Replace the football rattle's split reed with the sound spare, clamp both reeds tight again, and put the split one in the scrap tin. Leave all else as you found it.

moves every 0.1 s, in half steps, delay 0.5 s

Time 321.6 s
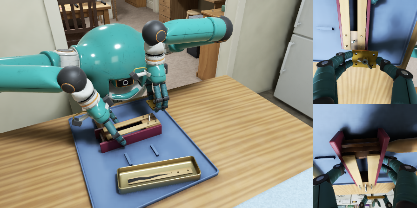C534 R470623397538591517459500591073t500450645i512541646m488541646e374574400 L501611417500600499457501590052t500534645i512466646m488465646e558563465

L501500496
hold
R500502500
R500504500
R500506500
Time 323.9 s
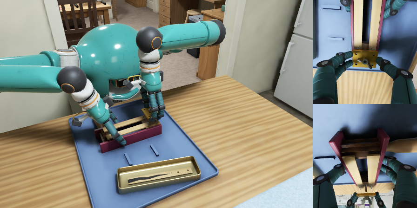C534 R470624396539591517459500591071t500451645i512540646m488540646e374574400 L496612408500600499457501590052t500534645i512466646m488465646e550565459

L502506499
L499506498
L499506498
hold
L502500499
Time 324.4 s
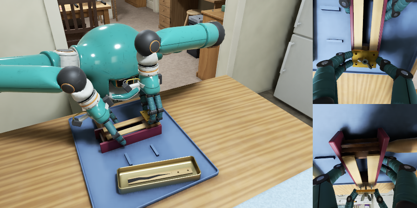C534 R470624396539591517459500591071t500451645i512540646m488540646e374574400 L496615408500600499457501590052t500534645i512466646m488465646e550566458

hold
hold
L500504500
L498506501
L498508501
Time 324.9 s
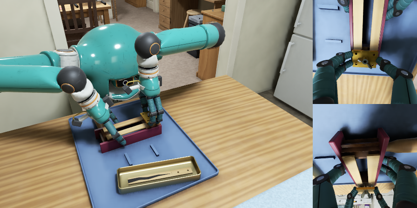C534 R470624396539591517459500591071t500451645i512540646m488540646e374574400 L496616408500600499457501590052t500534645i512466646m488466646e551567458

L500510500
L500508500
L500506500
hold
hold
hold
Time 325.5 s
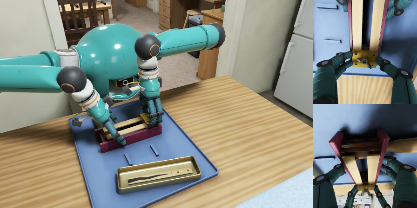C534 R470624396539591517459500591071t500451645i512540646m488540646e374574400 L496617408500600499456501590052t500534645i512466646m488465646e551568458

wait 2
L500504500t500485497i500512498m500512498
Lt500499500i500501500m500501500
Lt500502500i500499500m500499500
Lt500503500i500498500m500497500
Lt500503500i500497500m500496500
Lt500506500i500494500m500493500
Lt500506500i500493500m500493500
Li500493500m500493500
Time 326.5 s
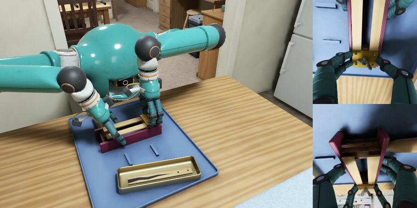C534 R470624396539591517459500591071t500451645i512540646m488540646e374574400 L496618408500600499456501590054t500535645i512464646m488464646e551568458

Lt500502500i500496500m500496500
Li500500501m500500501
Li500501500
Li500502500m500502500
L500498500
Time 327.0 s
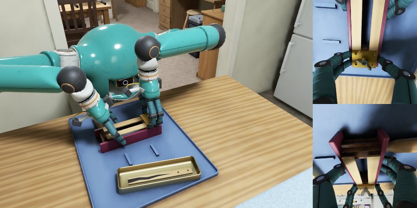C534 R470624396539591517459500591071t500451645i512540646m488540646e374574400 L496618408500600499456501590066t500542645i512459646m488458646e551568458

L500494500
L501486497
L501478496
L501482496503502501500
L501492497
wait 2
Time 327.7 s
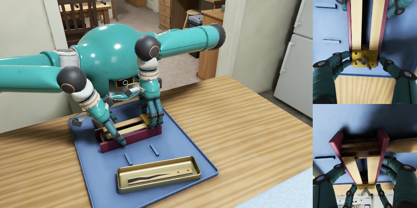C534 R470624396539591517459500591071t500451645i512540646m488540646e374574400 L496617408500600499456501590068t500543645i512458647m488458646e551567458

L493494492t500496500i500504500m500504500
L488488485t500488500i500512500m500512500
L495490485t500493500i500505500m500505500
L504494488t500498500
L511498496t500496500i500505500m500505500
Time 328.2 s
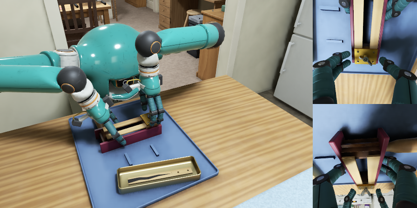C534 R470624396539591517459500591071t500451645i512540646m488540646e374574400 L496614407500600500457500590068t500543645i512458647m488458646e550567458

L517500505500498500500t500489498i500509499m500509499
L528500507500492500500t500497500i500503500m500503500
L537500504500488500500t500494499i500505499m500505499e525494517
L542502492500486500500t500502501i500500501m500499501
L534502477500486500500
